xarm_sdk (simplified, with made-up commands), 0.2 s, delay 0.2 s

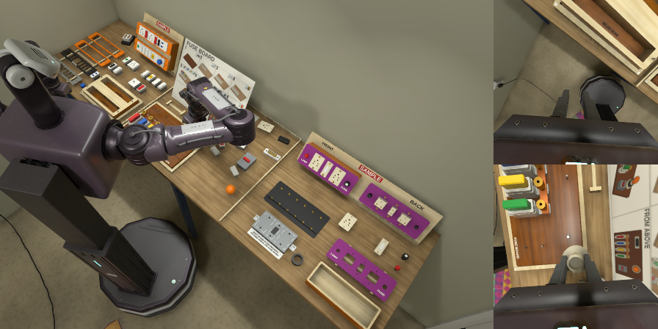R 430 -247 114, 13 22 -97, 87 -50 1, 29. L 420 343 131, 0 1 -100, 0 -100 -1, 24. Base. Camera -430 -647 1270, 52 10 -85, 20 -98 0
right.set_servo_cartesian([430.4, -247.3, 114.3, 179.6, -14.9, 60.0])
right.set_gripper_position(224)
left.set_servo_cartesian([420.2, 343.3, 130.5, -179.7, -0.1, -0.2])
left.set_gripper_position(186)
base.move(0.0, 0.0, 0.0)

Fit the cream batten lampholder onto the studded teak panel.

right.set_servo_cartesian([438.8, -197.3, 75.3, 179.6, -15.1, 60.0])
right.set_gripper_position(0)
left.set_servo_cartesian([420.3, 344.2, 130.4, -179.7, -0.1, -0.2])
base.move(-0.1, 0.1, 0.0)
